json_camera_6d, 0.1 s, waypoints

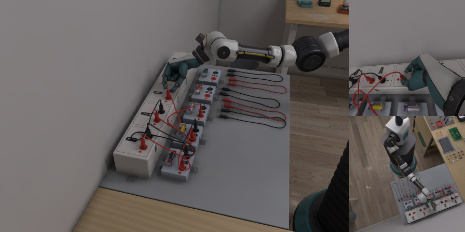R -15 -103 1140, -34 94 -4, -86 -29 42, 8, tips 16 30 125, 16 64 125, 6 43 72, -10 40 64, -22 40 56. Base. Camera 1576, -2 -78 -63
{"arm": {"position": [-0.015, -0.103, 1.140], "rotation": [-0.385, -0.178, -0.906, -0.857, -0.295, 0.422], "gripper": 0.008, "thumb": [0.016, 0.030, 0.125], "index": [0.016, 0.064, 0.125], "middle": [0.006, 0.043, 0.072], "ring": [-0.010, 0.040, 0.064], "little": [-0.022, 0.040, 0.056]}, "base": [0.000, 0.000, 0.000]}

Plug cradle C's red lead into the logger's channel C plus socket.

{"arm": {"position": [0.001, -0.133, 1.147], "rotation": [-0.382, -0.180, -0.906, -0.858, -0.296, 0.420], "gripper": 0.015, "thumb": [0.015, 0.026, 0.125], "index": [0.014, 0.068, 0.126], "middle": [0.006, 0.043, 0.074], "ring": [-0.010, 0.040, 0.066], "little": [-0.021, 0.040, 0.058]}, "base": [0.000, 0.000, -0.001]}
